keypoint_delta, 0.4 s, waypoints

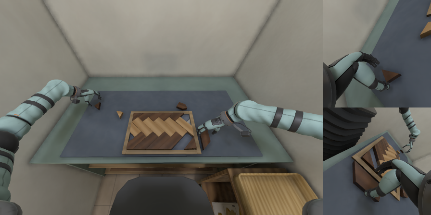R 231 512 250, 0 100 0, -100 0 3, 56, tips 13 5 105, 20 74 105, 6 74 105. L -427 510 468, 0 100 0, -46 0 -89, 58, tips 13 -4 105, 20 -74 105, 6 -75 105. Base. Head 0 45. Camera 570, 0 77 63, 100 0 0

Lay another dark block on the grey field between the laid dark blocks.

R501511500495501500504501500t500503500i500497500m500497500 L500500500498500496502500504t500501500i500500500m500500500 B500500500
